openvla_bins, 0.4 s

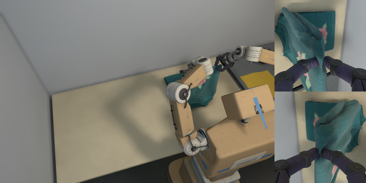R 514 -162 1418, -29 23 93, 27 95 -16, 0, tips 0 -9 143, 0 7 144. L 337 -114 1389, 6 14 99, -27 -95 15, 2, tips 0 11 144, 0 -8 143. Base. Camera 1409, -3 -60 -80

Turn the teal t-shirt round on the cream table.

136 136 89 131 121 130 0 128 128 128 128 128 128 136 136 88 135 135 128 0 128 128 128 128 128 128 128 128 128
